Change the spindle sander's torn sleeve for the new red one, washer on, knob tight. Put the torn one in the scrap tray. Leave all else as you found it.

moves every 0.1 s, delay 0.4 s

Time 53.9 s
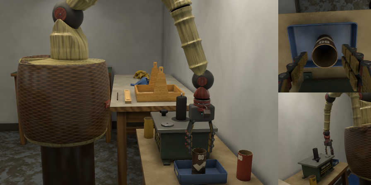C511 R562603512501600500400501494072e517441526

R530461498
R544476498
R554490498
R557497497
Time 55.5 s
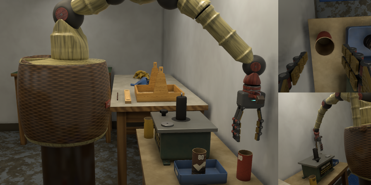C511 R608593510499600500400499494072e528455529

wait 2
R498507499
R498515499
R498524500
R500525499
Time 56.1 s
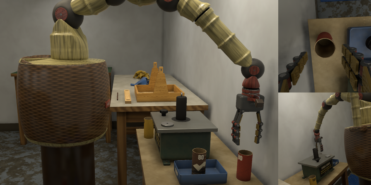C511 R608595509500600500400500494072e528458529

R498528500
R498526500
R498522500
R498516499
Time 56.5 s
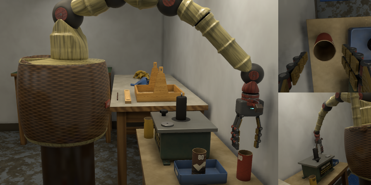C511 R608601509500600500400500494072e529463529

R499508499
hold
hold
hold
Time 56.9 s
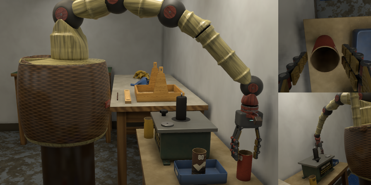C511 R608612509500600500400500494072e530473529

hold
R498498500
R498498500500500500477
hold
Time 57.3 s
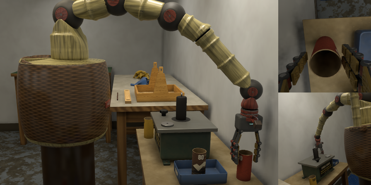C511 R608615509500600500400500494072e530476529

hold
hold
hold
hold
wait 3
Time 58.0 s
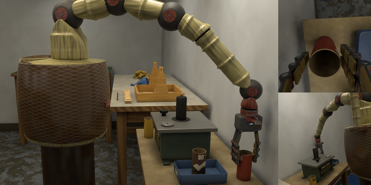C511 R608615509500600500400500494062e530476529

R498488500
R498476500500500500496
R500458499
R499448499
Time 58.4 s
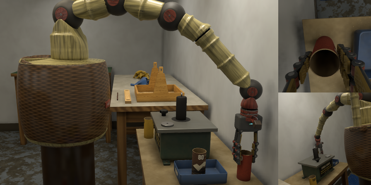C511 R608615509500600500400500494052e530476529

R499442499
R499441500
R499440500
R499440499
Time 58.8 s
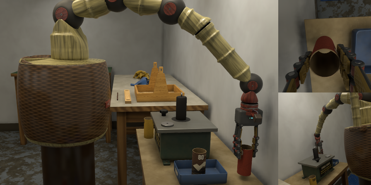C511 R608607509500600499400500494052e530467529

R499440499
R498440500
R495441505
R489444511
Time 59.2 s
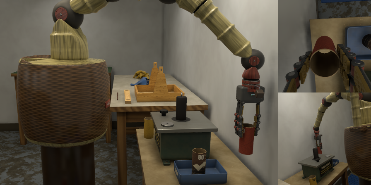C511 R608583509501600499400501494051e526448530

R480454522
R471464533
R465475540
R465479541
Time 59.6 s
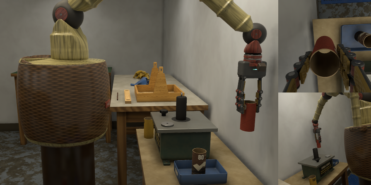C511 R607560510501600499400500494051e521431531

R464484542
R464484542
R463484542
R463483542
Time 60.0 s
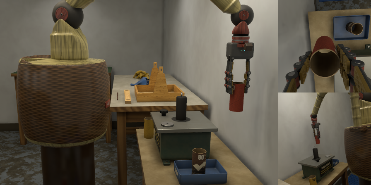C511 R597544522501600499400501494051e512413539

R463483542
R462485542
R463488542
R463492543
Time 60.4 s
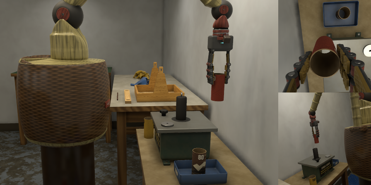C511 R583538540501600499400501494051e501401548

R464497542
R466501539
R473502529
R482501519
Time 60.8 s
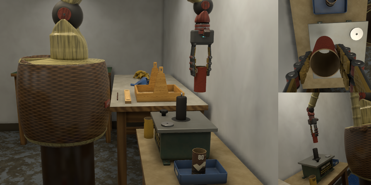C511 R568533558501600499400501494051e490391556

R491499509
hold
hold
hold
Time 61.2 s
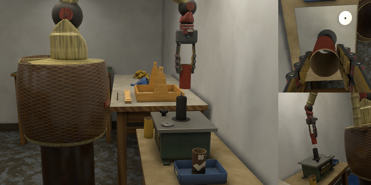C511 R555533574500600499400500494051e483387564

R500505500
R500511500
R499517499
R500518499
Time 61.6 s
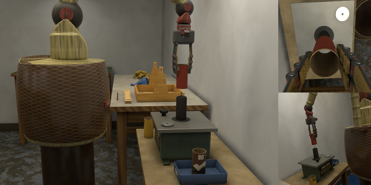C511 R553533576500600500400500494051e482387564

R498516499
R498512499
R498506499
R499503499
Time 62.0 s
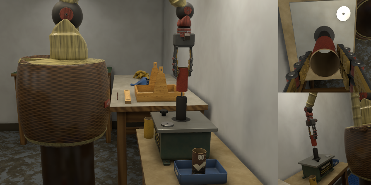C511 R553538576500600500400500494051e485389565

R499501499
hold
R499500499
R499500499
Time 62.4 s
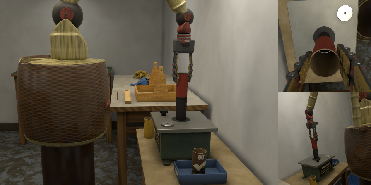C511 R553544576500600500400500494051e488392566

R498501499
R498503500500500499500
R498510500
R499518499
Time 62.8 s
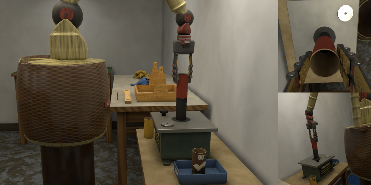C511 R553545576500600500400500494051e489393566

R499530499
R499533499
R499535499
R498533499
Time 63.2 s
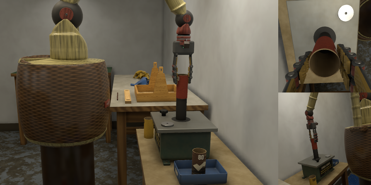C511 R553546576501600500400501494052e489394566

R499529498
R499522498
R499515498
R499511498
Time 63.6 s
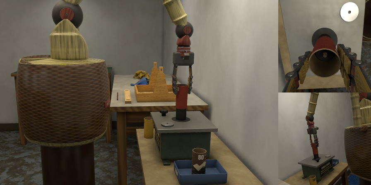C511 R553560577500600500400500494053e497402567

R499505498
hold
hold
R499498499
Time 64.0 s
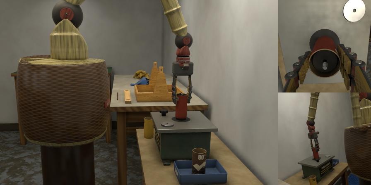C511 R553570577500600500400500494053e502409568

hold
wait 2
R499498499
hold
hold
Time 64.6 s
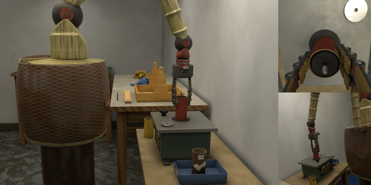C511 R553572577500600500400500494053e503411568

hold
R499498499500500500518
hold
R499497498
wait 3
R499497500
R499489500
